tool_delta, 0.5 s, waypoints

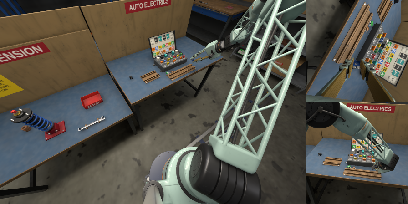R 424 613 963, -49 73 49, -65 -67 36, 28. Base. Camera 1585, 0 82 57, 100 0 0

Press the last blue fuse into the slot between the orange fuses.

R507555517462507575490 B500500500
